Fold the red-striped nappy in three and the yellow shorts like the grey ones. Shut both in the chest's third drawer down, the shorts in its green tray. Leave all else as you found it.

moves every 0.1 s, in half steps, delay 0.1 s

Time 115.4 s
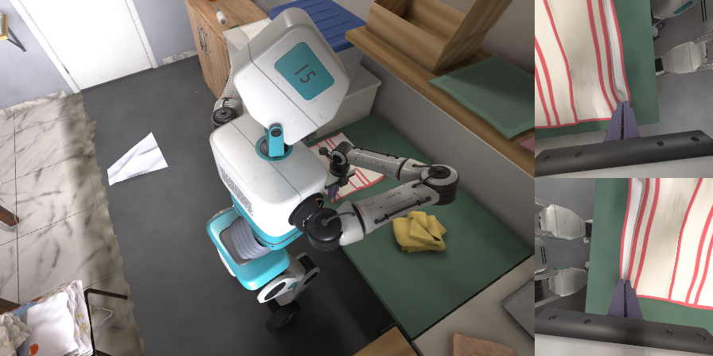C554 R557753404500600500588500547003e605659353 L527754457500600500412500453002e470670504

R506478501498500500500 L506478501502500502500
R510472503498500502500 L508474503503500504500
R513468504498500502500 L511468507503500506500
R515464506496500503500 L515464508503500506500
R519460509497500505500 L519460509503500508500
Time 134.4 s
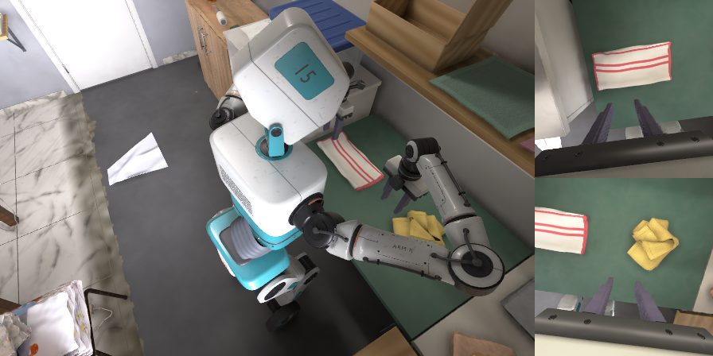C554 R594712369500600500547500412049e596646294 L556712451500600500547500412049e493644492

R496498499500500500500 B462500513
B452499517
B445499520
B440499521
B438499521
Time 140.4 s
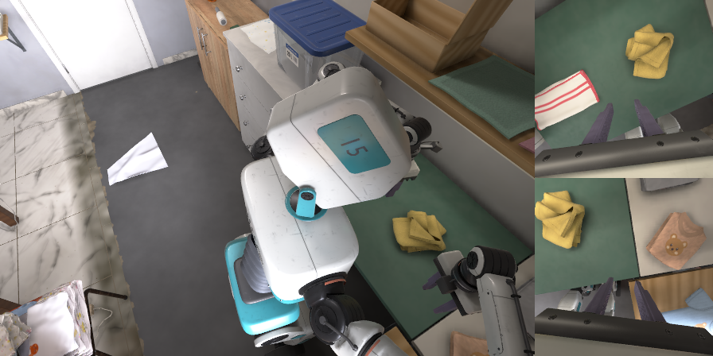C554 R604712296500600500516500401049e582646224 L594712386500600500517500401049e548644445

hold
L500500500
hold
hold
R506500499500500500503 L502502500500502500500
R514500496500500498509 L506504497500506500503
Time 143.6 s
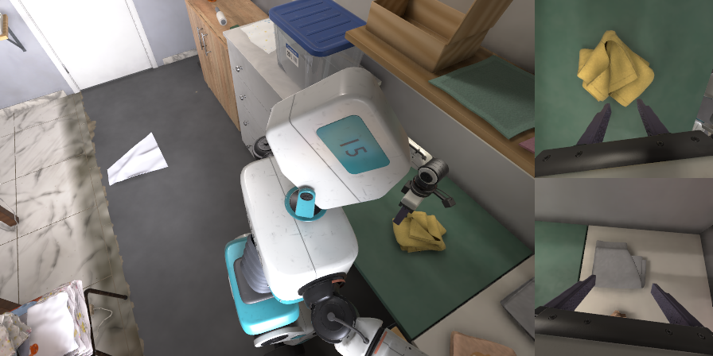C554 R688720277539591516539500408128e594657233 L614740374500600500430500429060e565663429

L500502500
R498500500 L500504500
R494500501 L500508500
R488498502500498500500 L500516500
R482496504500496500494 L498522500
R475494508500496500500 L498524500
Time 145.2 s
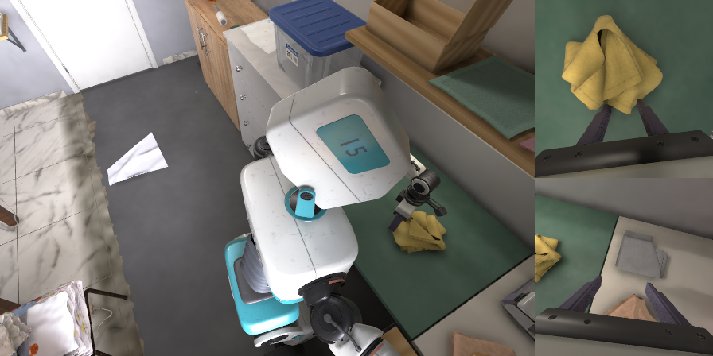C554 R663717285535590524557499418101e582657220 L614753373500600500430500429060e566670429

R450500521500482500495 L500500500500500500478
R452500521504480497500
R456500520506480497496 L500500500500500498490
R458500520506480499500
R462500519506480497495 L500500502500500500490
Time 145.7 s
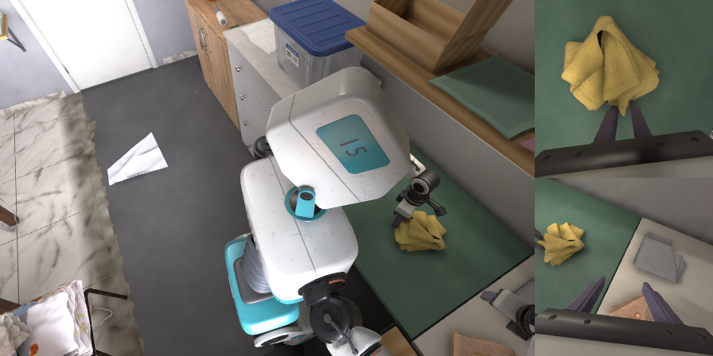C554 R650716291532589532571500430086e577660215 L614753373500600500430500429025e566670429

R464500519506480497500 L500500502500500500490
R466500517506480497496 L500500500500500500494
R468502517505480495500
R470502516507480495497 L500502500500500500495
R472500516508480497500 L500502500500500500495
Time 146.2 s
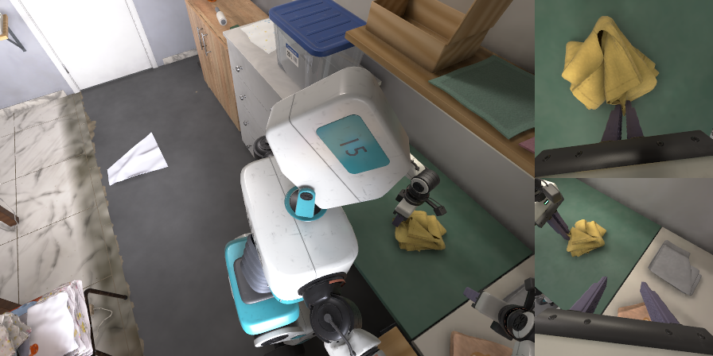C554 R641716295528587541582501443077e571664211 L614753374500600500430500429009e565670429

R474500516506482497500
R478500513504486497500
R481500511504488497496
R487500510504490497500 L500502500500500500490
R489500508504492499500
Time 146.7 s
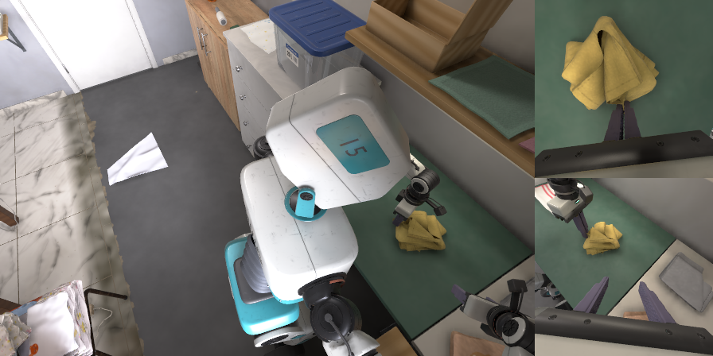C554 R633716300523583551591500458070e568666209 L614753373500600500430500429004e565670429

R492500503502494500500
R496500503
hold
hold
hold
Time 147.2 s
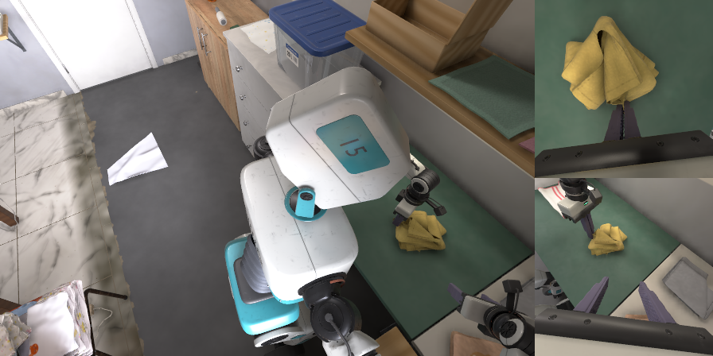C554 R631716301522582553593500462070e567666209 L614753373500600500430500429004e565670429

L500498500
R500502500502498500500 L502492500
L502482498e500482498
R500500500502498500504e496498499 L501474496500498498500
R500498500504496499500 L501462496497498496500
R500498502506496499506 L503452495495496495500
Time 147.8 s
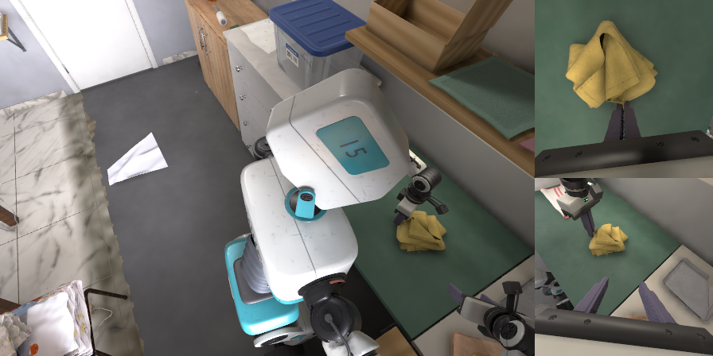C554 R631717301521581554593500464070e567667208 L614750373501600500430500429004e565667429

R498502502506496499500 L503444494493496493500
R498500500504494497503 L503436492491494493500
R500500500504494497500 L503428492491494491500
R500500502506494499500 L503424492490492489500
R498500502506494499500 L501422492488492488500
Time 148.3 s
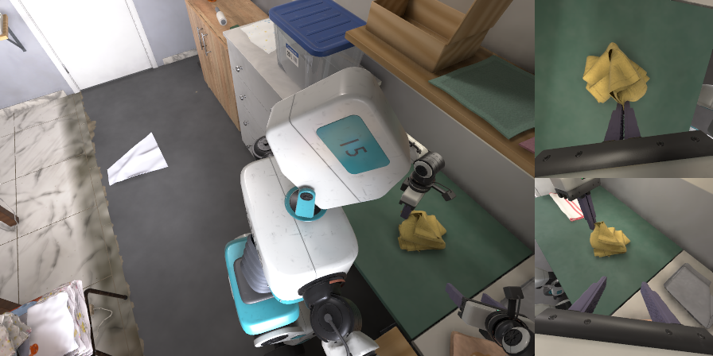C554 R631717301519578559595500469079e566667208 L615733371508599493433500425004e562660434

R498500502506494499505 L501422492488492488500e475466524
R498500502506494499500 L501424490488490486500e473462522
R498500500506496499500 L500422488487488482500e471470524
R500500500504496497500 L498422488485486480500e469476526
R500500502504496497504 L498422488485486480500e469476524
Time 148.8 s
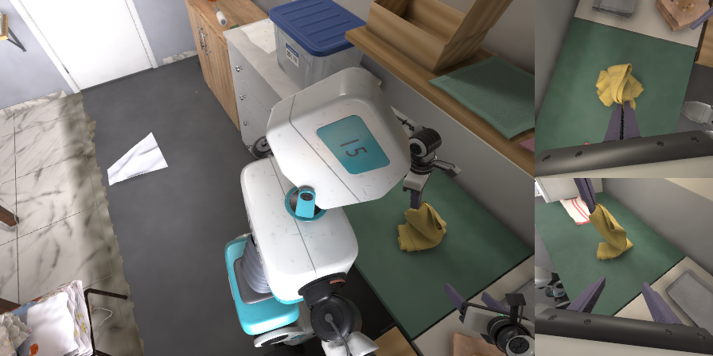C554 R630717302517575565596501474084e564669207 L615711368524596483441501419004e555651440

R498500502504496499500 L498422488485486478500e469474522
R498500500506496499500 L497422490487486478500
R500500502506494499500 L493420491487486478500
R500500502504494499505 L493420493487488478500
R500500502504494497500 L493420495487488478500
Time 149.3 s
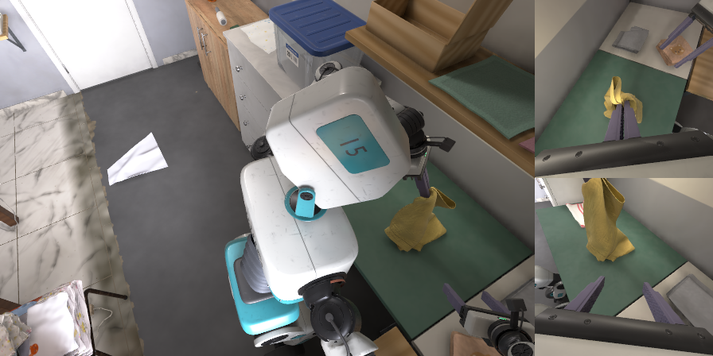C554 R630717302514571569598501478088e564669207 L614689365546585476453500412004e546644446

R498500502506496497500 L489420493487488476500
R498500500506496499500 L487420492489490475500e465472511
R498500500506494499504 L487422494490490475500
R500500502506494499500 L487424494490490475500
R500500502504496499500 L489430493491490477500
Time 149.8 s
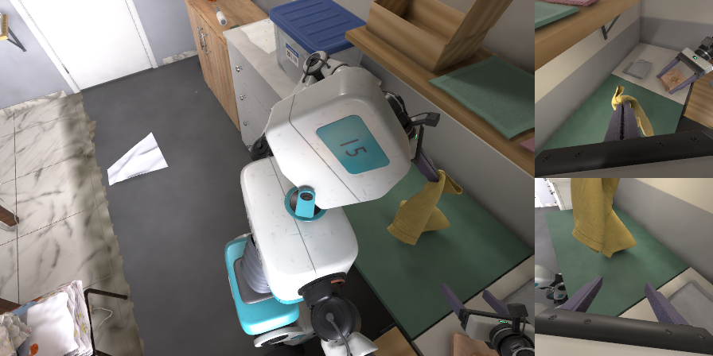C554 R630717302512568573599500484097e563670206 L611667364567569473462500407004e537637450

R498500502504496499500 L489438493491490481500
R498500500504496499503 L489448493494492483500
R500500500 L491460495496494484500
R500500500502498498500 L494470497496496488500
L495480497497498492500
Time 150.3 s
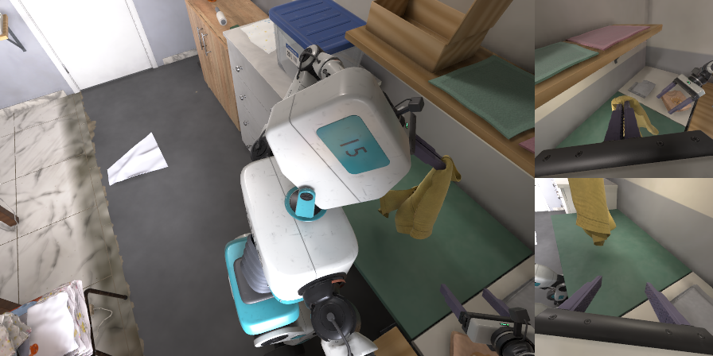C554 R630717303510565575599501487100e564670207 L608652362580555474469500405004e533633449

R500500500 L498486498
L498494500500498498500e494492499
Le494492499
L500500500
hold
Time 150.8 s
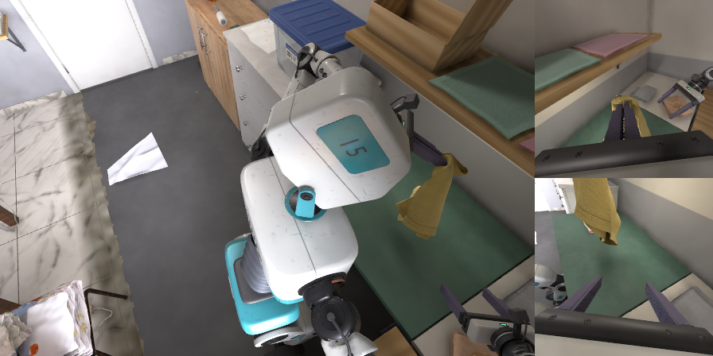C554 R630717303510564576599500488100e563670207 L607648362583550475471500404004e532631449

hold
hold
hold
hold
hold
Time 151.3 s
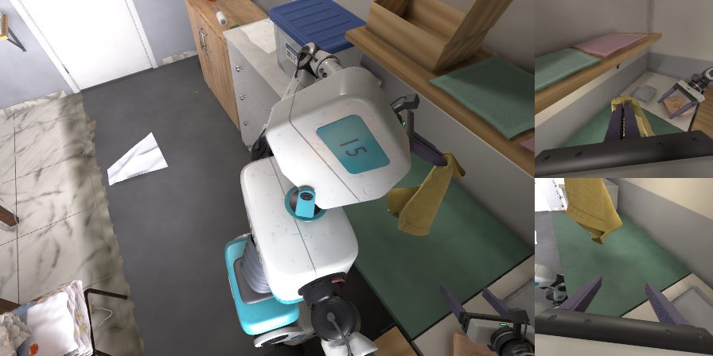C554 R630717303510564576599500488100e563670207 L607648362583550475471500404004e532631449

hold
hold
hold
hold
hold
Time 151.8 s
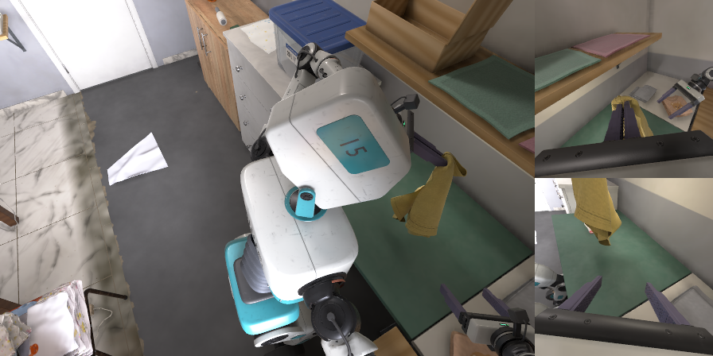C554 R630717303510564576599500488100e563670207 L607648362583550475471500404004e532631449

hold
hold
hold
hold
hold
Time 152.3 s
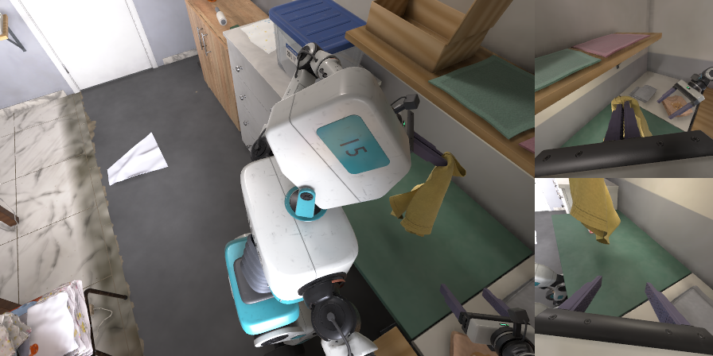C554 R630717303510564576599500488100e563670207 L607648362583550475471500404004e532631449

hold
hold
hold
hold
hold
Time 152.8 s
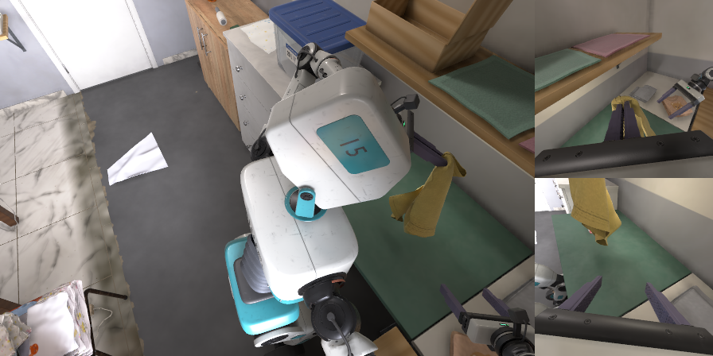C554 R630717303510564576599500488100e563670207 L607648362583550475471500404004e532631449

hold
hold
hold
hold
hold
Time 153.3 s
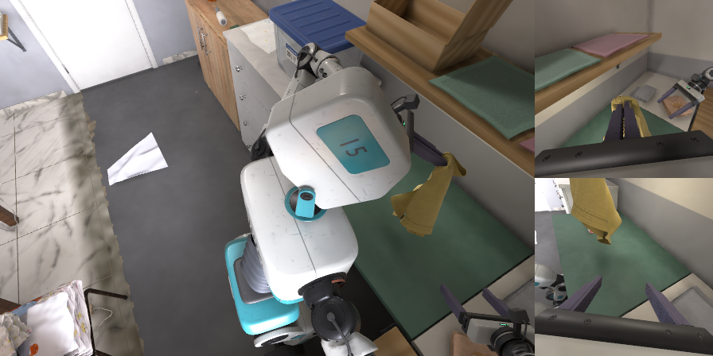C554 R630717303510564576599500488100e563670207 L607648362583550475471500404004e532631449

hold
hold
hold
hold
hold
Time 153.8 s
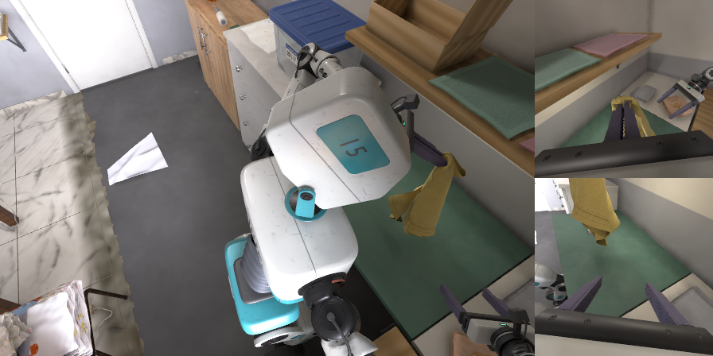C554 R630717303510564576599500488100e563670207 L607648362583550475471500404004e532631449

hold
hold
hold
hold
hold
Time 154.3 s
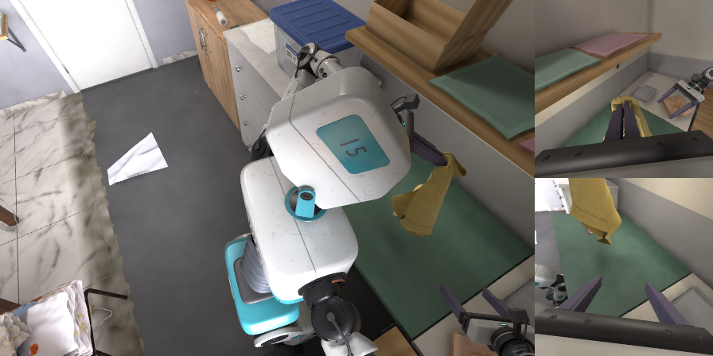C554 R630717303510564576599500488100e563670207 L607648362583550475471500404004e532631449

hold
hold
hold
hold
hold
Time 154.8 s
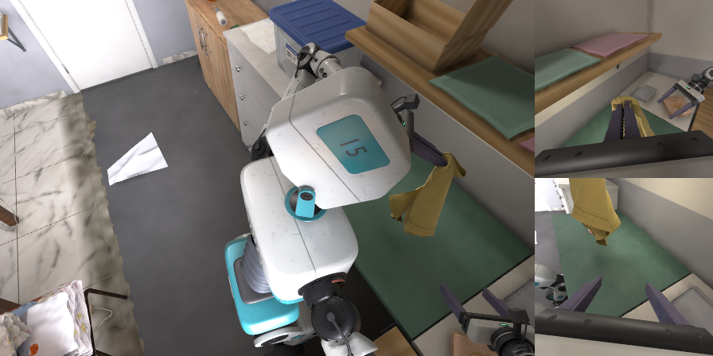C554 R630717303510564576599500488100e563670207 L607648362583550475471500404004e532631449

hold
hold
hold
hold
hold
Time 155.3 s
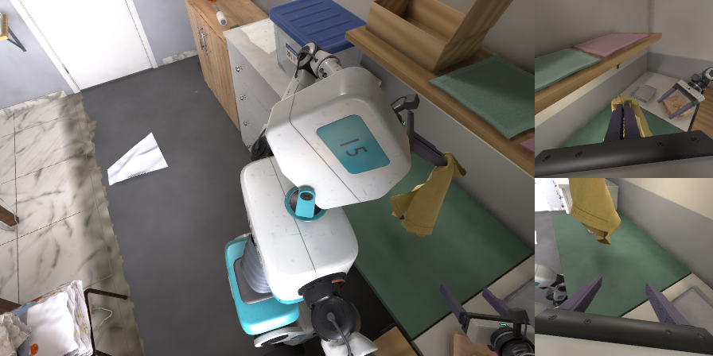C554 R630717303510564576599500488100e563670207 L607648362583550475471500404004e532631449

hold
hold
hold
hold
hold
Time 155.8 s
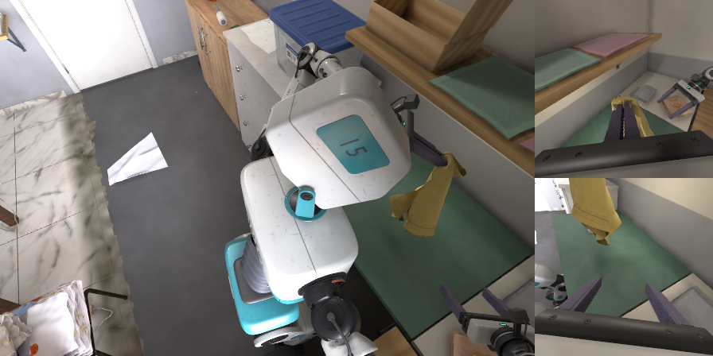C554 R630717303510564576599500488100e563670207 L607648362583550475471500404004e532631449

hold
hold
hold
hold
hold
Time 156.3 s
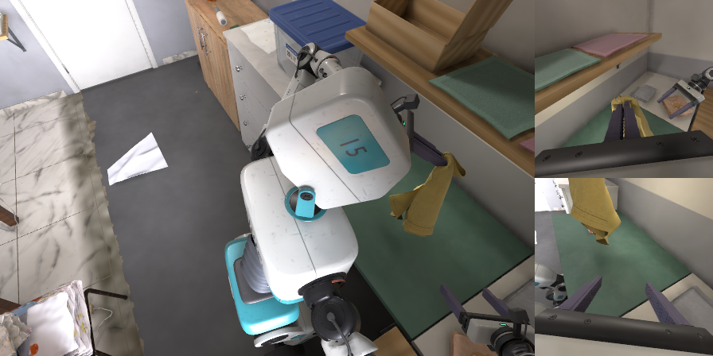C554 R630717303510564576599500488100e563670207 L607648362583550475471500404004e532631449

hold
hold
hold
hold
hold
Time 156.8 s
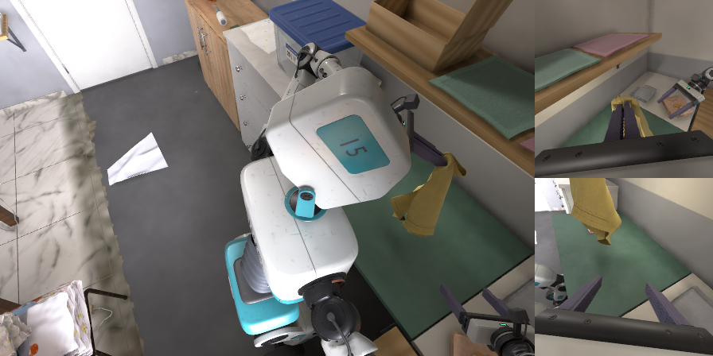C554 R630717303510564576599500488100e563670207 L607648362583550475471500404004e532631449

hold
hold
hold
hold
hold
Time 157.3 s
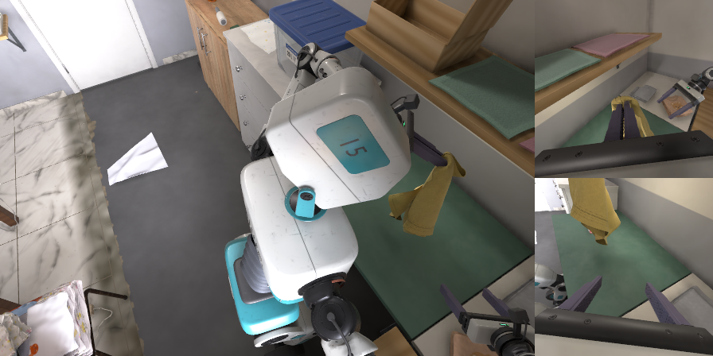C554 R630717303510564576599500488100e563670207 L607648362583550475471500404004e532631449

hold
hold
hold
hold
hold
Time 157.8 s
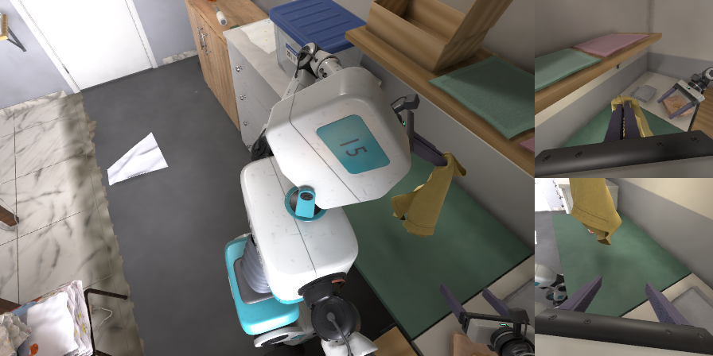C554 R630717303510564576599500488100e563670207 L607648362583550475471500404004e532631449

R500500502502498500500
R499500506502496498497 L500498500
R497502508503496494500
R496502513505494491500 L500496500
R495502519506492487500
R493502523508488485495 L500496500
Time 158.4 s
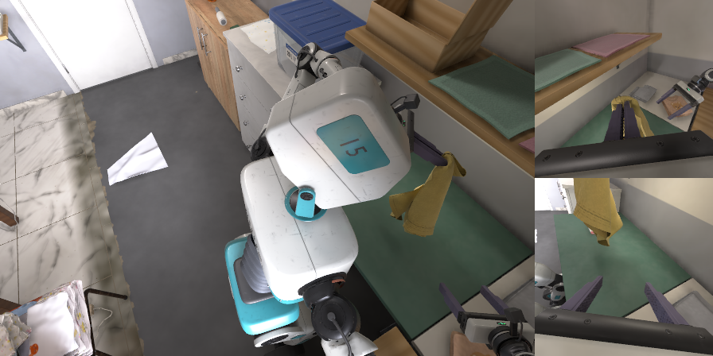C554 R629717305509562578600496491097e564670207 L607648362583550475471500404004e532631449

R492502527510486483500 L500494500
R492502531511486478497 L500494500
R490500532511486478500 L500494500
R490502532511484478496 L500494500
R491502534511484476500 L500494500
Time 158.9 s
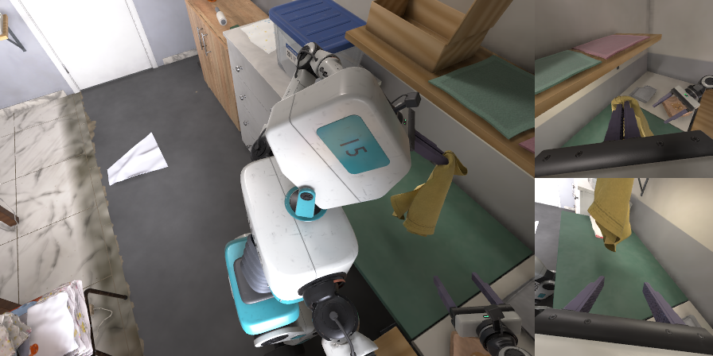C554 R627717313509553584598478503089e565671207 L607646362583550475471500404004e532630449

R491502534511484476497 L500494500
R491502534511482478500 L498494500
R493502533513484478497 L500494500
R491502534513484476500 L500494500
R490502532511484476496 L500494500
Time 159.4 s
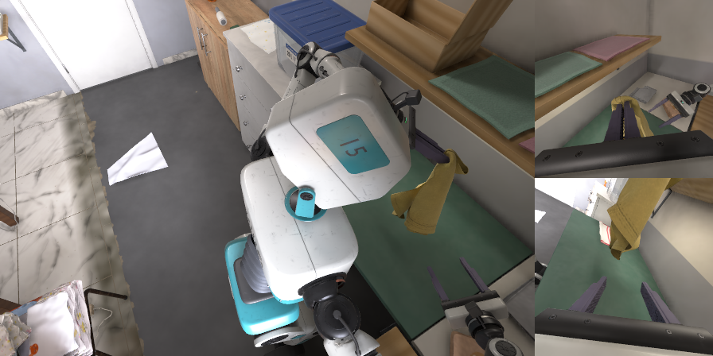C554 R625718321506543590590459514079e569671209 L607645362583550475471500404004e531630449

R491502534511484478500 L500494500
R491502534511484478497 L500494500
R491502534511484476500 L500494500
R491502534513484476496 L500494500
R490504532513484478500 L500494500
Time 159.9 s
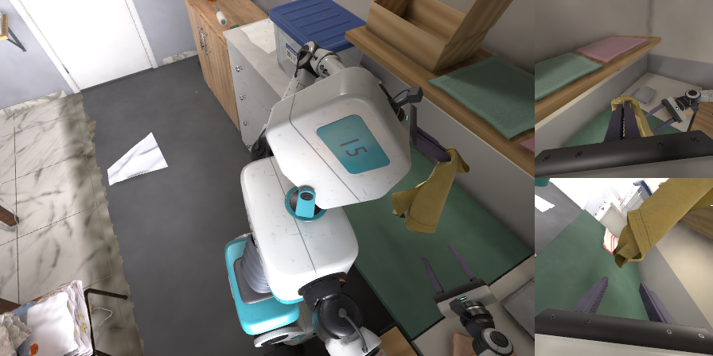C554 R622719332499531595574436521072e576675213 L607643362583550475471500404004e531629448

R490504530511484478500 L500494500
R492500529509486481500e514534516
R493500525508488483497e512532516 L500496500
R493502519506490487500e510526515 L500496500
R496502515505494491500e508520511 L500496500
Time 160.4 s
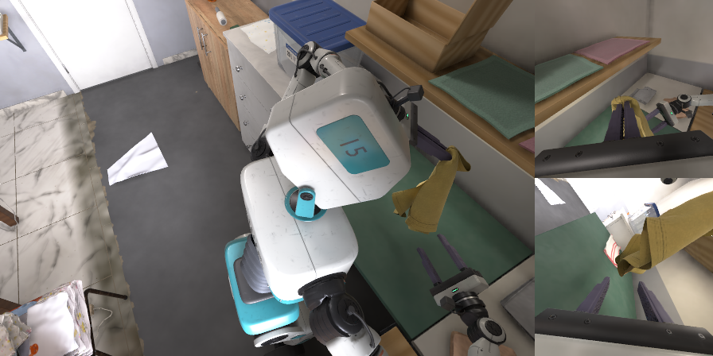C554 R619719340490522597557421524065e580685218 L607642362583550475471500404004e531629448

R497500510503496494500e505514507
R499500506501496496500e503510506
R498500502502498498500
hold
hold
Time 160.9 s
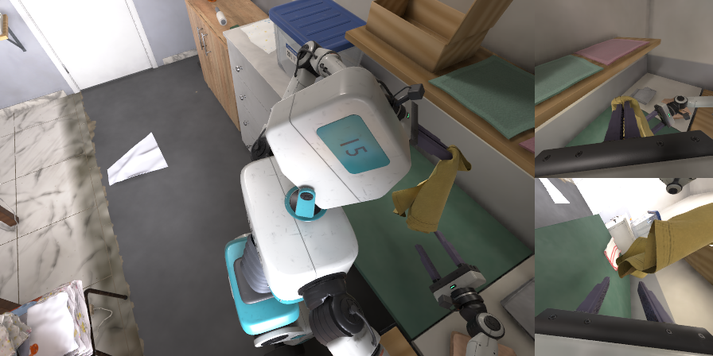C554 R619719342487520597551417524065e581689220 L607642361583550475471500404004e531629448

hold
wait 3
R499502508
R498504516
R494506529e508520513
R491508538e509530519
